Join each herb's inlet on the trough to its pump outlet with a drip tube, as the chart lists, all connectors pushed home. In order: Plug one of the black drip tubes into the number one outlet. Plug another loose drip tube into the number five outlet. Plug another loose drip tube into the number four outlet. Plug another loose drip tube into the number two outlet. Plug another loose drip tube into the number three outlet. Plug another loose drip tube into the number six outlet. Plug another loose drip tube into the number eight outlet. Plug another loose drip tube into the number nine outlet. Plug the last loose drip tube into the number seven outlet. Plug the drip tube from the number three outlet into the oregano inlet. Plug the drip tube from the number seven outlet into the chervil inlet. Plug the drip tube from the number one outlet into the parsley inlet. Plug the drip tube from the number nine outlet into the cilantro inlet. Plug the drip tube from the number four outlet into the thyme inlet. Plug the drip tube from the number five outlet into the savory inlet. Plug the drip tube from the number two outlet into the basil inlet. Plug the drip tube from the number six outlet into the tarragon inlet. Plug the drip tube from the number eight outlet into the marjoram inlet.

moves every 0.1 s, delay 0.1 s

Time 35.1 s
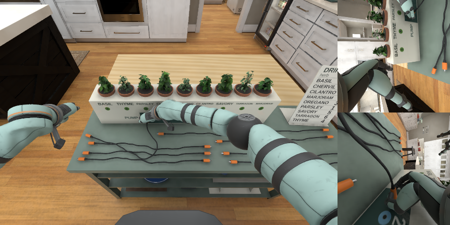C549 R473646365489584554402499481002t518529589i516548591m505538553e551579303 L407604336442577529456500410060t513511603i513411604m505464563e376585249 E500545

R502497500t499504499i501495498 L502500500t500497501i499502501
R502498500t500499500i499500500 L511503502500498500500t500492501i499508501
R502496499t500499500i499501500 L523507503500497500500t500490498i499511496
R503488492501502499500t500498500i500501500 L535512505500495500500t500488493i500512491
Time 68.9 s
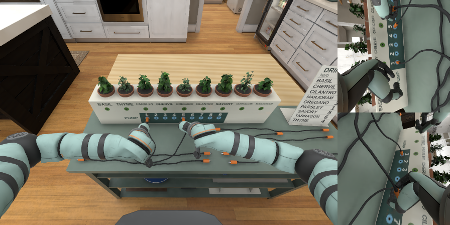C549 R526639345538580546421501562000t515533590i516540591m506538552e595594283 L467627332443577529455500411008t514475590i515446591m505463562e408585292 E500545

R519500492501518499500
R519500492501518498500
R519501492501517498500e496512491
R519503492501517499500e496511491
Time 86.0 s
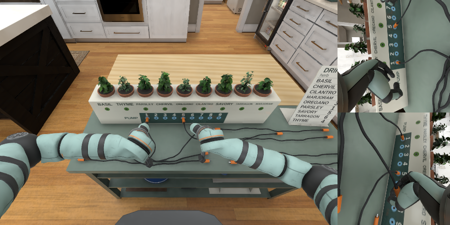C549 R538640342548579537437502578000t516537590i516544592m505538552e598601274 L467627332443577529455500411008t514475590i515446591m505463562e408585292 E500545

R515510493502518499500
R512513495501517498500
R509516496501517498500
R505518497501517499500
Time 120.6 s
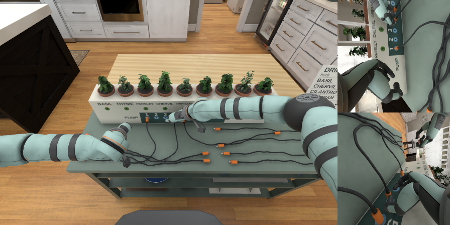C549 R507641359498586551400501495009t515524590i515554591m505537557e584567303 L450627332443577529455500411008t514475590i515446591m505463562e393576285 E500545

R509490486502516499500m500500504
R512492483503517499500m500500503
R513496482503518499500
R514498483503519499500m500500501
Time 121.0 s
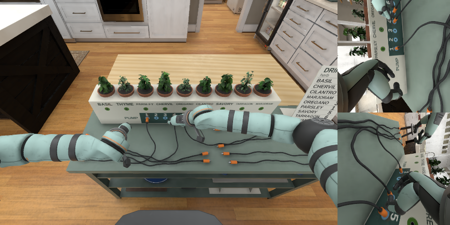C549 R512638353511585552401502517008t515525591i515554591m505537561e591576297 L450627332443577529455500411008t514475590i515446591m505463562e393576285 E500545

R515500483502518499500
R516502483502518499500m500500501
R516503483502518498500
R516503482502518498500
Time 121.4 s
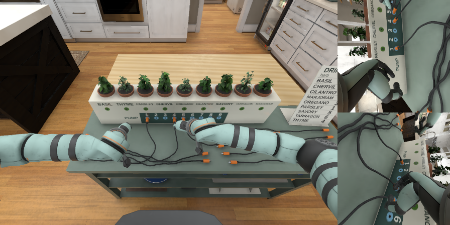C549 R520639346528583549411503546008t515525591i515554591m505537562e596589286 L450627332443577529455500411008t514475590i515446591m505463562e393576285 E500545

R516502482502518498500
R515502483502518498500
R515503483502518498500
R515504482502518498500
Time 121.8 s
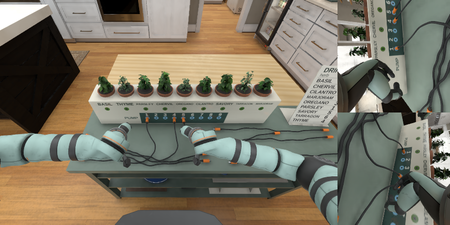C549 R528640338542581541428503569008t515525591i515554591m505537562e595598279 L450627332443577529455500411008t514475590i515446591m505463562e393576285 E500545

R515503482502518498500
R515503483502518498500e493518483
R515504482502518498500
R515505482501518498500
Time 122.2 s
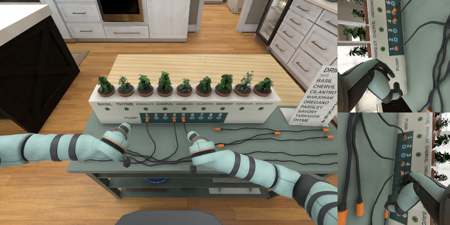C549 R534641332552579532446501584008t515525591i515554591m505537562e594605272 L450627332443577529455500411008t514475590i515446591m505463562e393576286 E500545

R514506483501518498500
R513508484502517498500
R510510487501514498500
R505511492500509499500
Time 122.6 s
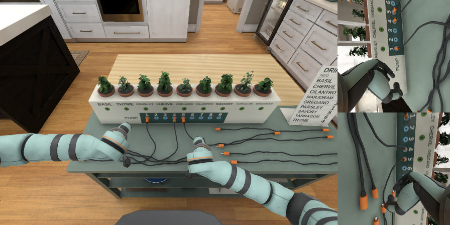C549 R542645325561577518473500596008t515525591i515554591m505537562e588614261 L450627332443577529455500411008t514475590i515446591m505463562e393576286 E500545

R501508496500505499500
hold
hold
R500500499
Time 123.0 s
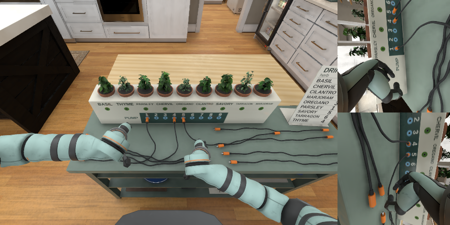C549 R542648324563577515477500597008t515525591i515554591m505537562e586616260 L450627332443577529455500411008t514475590i515446591m505463562e393576286 E500545

R500503500500501500500
R500507500500503500500e497501503
R499510500501503500500e497501503
R499512500501502501500e497501501
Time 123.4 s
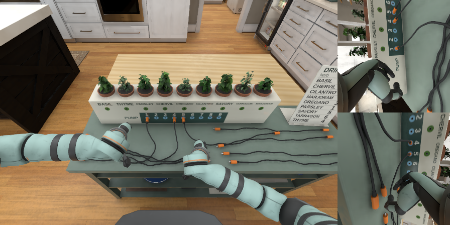C549 R542650324563576513480500598008t515525591i515554591m505537562e585616260 L450627332443577529455500411008t514475590i515446591m505463562e393576286 E500545

R500509499500501501500e498500501
R500505498
R500502500
R500500501
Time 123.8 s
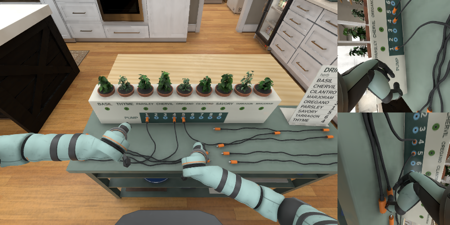C549 R542654324563577512481500598008t514525591i515554591m505537562e584616260 L450627332443577529455500411008t514475590i515446591m505463562e393576286 E500545

R500499504500499500500
R499499506500497500500
R499499508500496500500
R498499510500496500500
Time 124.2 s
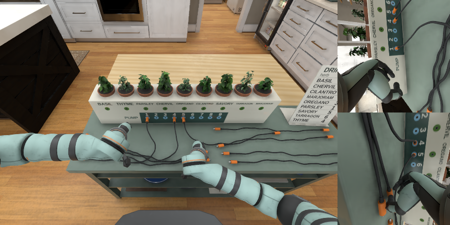C549 R541654327563577514478500597008t514525591i515554591m505537562e585615263 L450627332443577529455500411008t514475590i515446591m505463562e393576286 E500545

R498499509500496500500
R499498507500496500500
R500498504
hold
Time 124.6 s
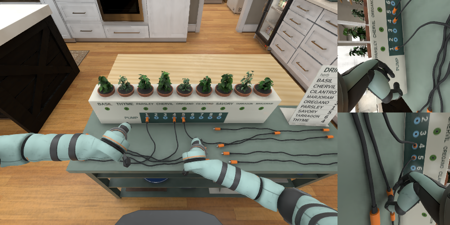C549 R541654330562576517473500596008t515525591i515554591m505537562e585613265 L450627332443577529455500411008t514475590i515446591m505463562e393576286 E500545

hold
hold
R499501497501497500500
R498503495501493500500
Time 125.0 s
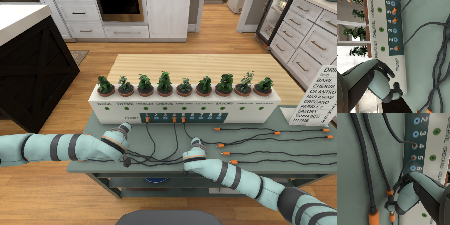C549 R540654330562576519471500596008t515525591i515554591m505537562e586613266 L450627332443577529455500411008t514475590i515446591m505463562e393576286 E500545

R499503496500493500500
R501503498500495500500
R501501499500497500500
hold
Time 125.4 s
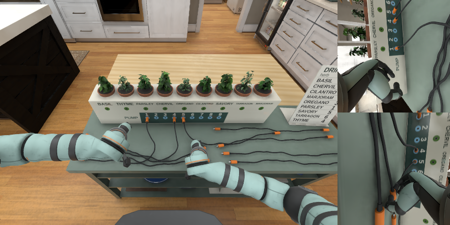C549 R540656330560576524463499593008t514525590i515554591m505537562e589611266 L450627332443577529455500411008t514475590i515446591m505463562e393576286 E500545

hold
Rt500502500i500498500
Rt500504500i500496500
Ri500495500
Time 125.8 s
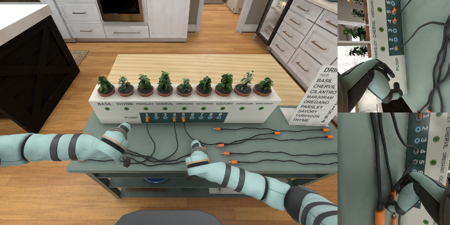C549 R540656330560576524463500593006t514526590i515553591m505537562e589611266 L450627332443577529455500411008t514475590i515446591m505463562e393576286 E500545

hold
Rt501500499
Rt502508496i502491496m500500498
Rt502515492i503485491m500500497
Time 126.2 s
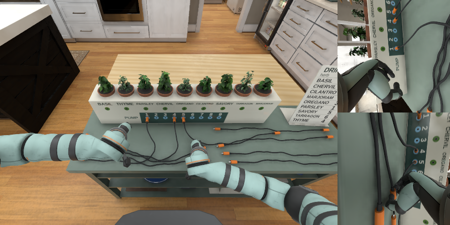C549 R540656330560576524463500593003t515528590i515550591m505537562e589611266 L450627332443577529455500411008t514475590i515446591m505463562e393576286 E500545

Rt502517491i503483490
Rm500500497
Ri503483489
Rt502517490m500500497
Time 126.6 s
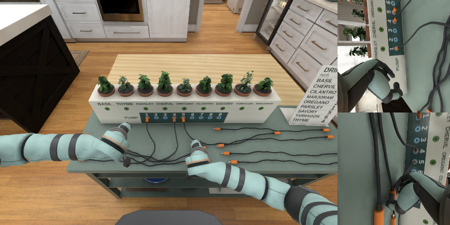C549 R540656330560576524463499593002t514529590i516550592m505537558e589611266 L450627332443577529455500411008t514475590i515446591m505463562e393576286 E500545

Ri503483489
hold
R501499499m500500498
R502491499499498501500e507494504
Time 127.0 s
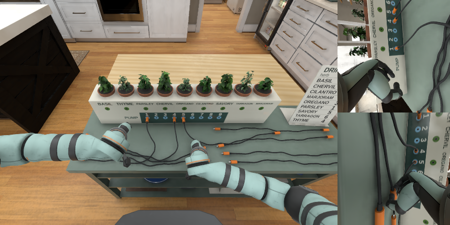C549 R540656330560576524463500593002t514529590i515550592m505537556e589611266 L450627332443577529455500411008t514475590i515446591m505463562e393576286 E500545

R503483500499495501500t502516491i503484490m500500498
R502479501499490501500t502512494i503488493m500500498
R499478501498485501500t501508496i501491495m500500498
R494480502497482501500t501509496i501490495m500501498
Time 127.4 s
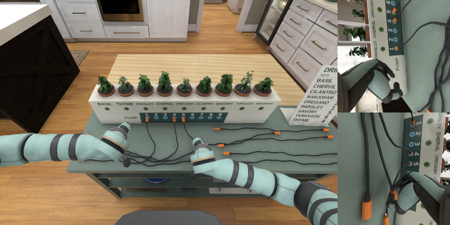C549 R540648330554578531450501586002t515529590i515550592m505537553e597605269 L450627332443577529455500411008t514475590i515446591m505463562e393576286 E500545

R490484505497482502500t501511495i502489494
R486488506497483502500t502513494i503487493e511477518
R484490506498482502500t502514492i503485491
R482493507498482502500t502516491i503484490
